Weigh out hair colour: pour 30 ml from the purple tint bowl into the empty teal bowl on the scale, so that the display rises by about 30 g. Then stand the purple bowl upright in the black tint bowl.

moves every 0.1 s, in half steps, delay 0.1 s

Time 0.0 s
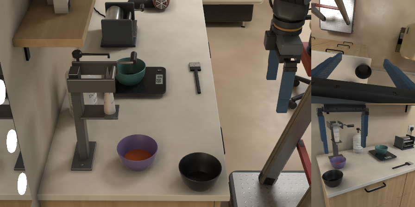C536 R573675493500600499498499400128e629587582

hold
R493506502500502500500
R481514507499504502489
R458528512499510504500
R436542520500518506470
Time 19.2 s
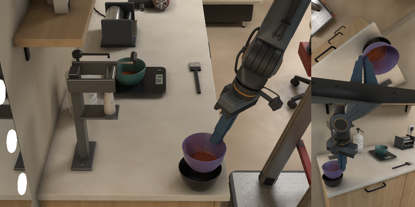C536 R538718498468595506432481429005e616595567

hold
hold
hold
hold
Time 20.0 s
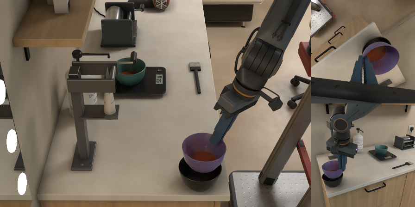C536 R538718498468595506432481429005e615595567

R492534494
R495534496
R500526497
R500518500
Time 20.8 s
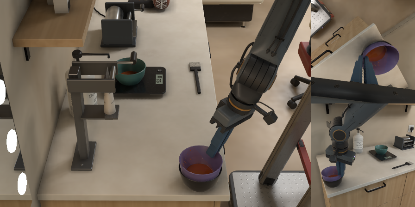C536 R536728497469595505432481429005e612599562

hold
R500500500
R500504500
R500508500500500500521
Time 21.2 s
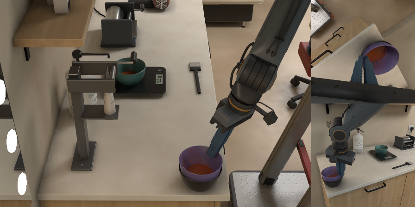C536 R536728497469595505432481429005e612599562

hold
hold
hold
hold
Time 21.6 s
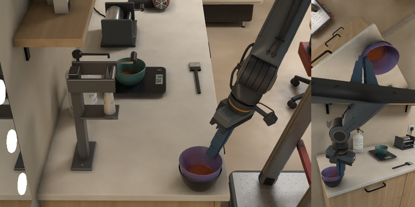C536 R536728497468595505432481429005e611599562

hold
hold
hold
R499498502
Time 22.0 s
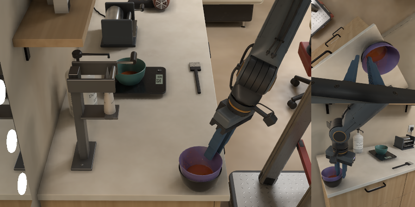C536 R536729496469595505432481429026e611599562

R500490503
R505478504
R511458509
R517444517500500500519
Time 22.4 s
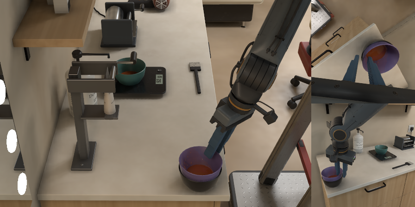C536 R537726497469595505432481429026e612598563

R525442529
R533448535501500498540
R537454539501500498540
R537460539501500498528
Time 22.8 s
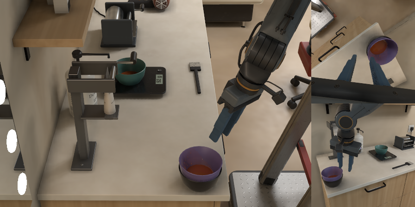C536 R542714502469595505432481429052e619592572

R527470530
R516482518
R508494509
R503498503500500500500
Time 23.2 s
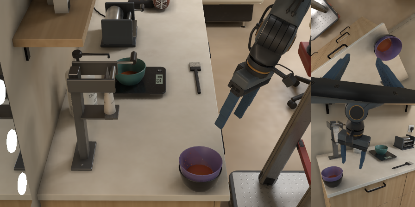C536 R548708509469595505432482429080e625588580

R500500500
hold
hold
hold
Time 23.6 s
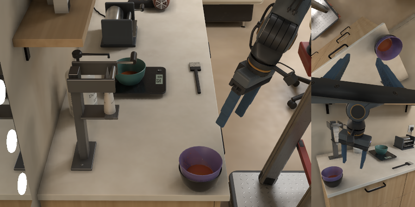C536 R548707509469595505432482429080e626588580

hold
hold
hold
hold
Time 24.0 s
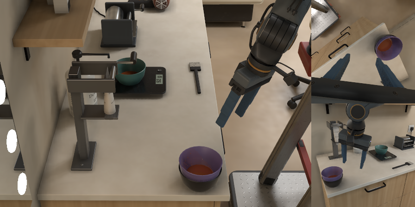C536 R548707509469595505432482429080e626588580

hold
hold
hold
hold
